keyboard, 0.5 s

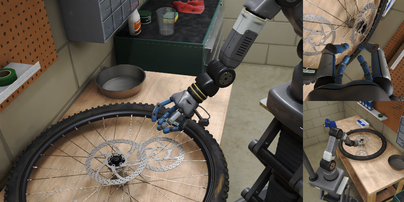R -8 630 755, -77 60 -22, -64 -71 29, 34, tips 0 -24 123, 24 0 123, 0 24 123, -24 0 123. Camera 791, -3 58 81, 100 6 0

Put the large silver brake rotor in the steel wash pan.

> a13 f9 s24 k13 e6
